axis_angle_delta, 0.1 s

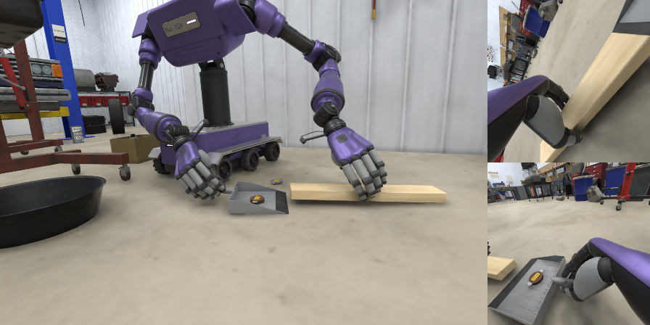R 506 429 71, -31 56 -76, 87 49 1, 15, tips 26 60 217, 37 100 220, 7 102 219, -22 96 212, -48 100 191. L 239 902 46, -18 37 -91, -88 -48 -1, 83, tips 28 -29 218, 37 -137 220, 7 -138 220, -22 -130 212, -48 -135 191. Camera 1253 1109 371, -79 -58 -20, -58 81 -6

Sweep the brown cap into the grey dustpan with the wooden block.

right position: 0.0 0.0 0.1; rotation: -0.88 0.46 -0.11 0.4; gripper: 0.0; thumb: 0.7 3.5 -1.2; index: -0.2 -2.1 -0.8; middle: 0.1 -1.0 -0.4; ring: 0.0 -0.1 0.0; little: 0.0 0.1 0.0
left position: -2.7 4.6 0.3; rotation: 0.95 -0.10 0.29 0.8; gripper: 6.8; thumb: -0.2 -3.7 -0.7; index: -0.1 2.2 -0.3; middle: 0.0 1.3 -0.3; ring: 0.0 0.1 0.0; little: 0.0 0.0 0.0
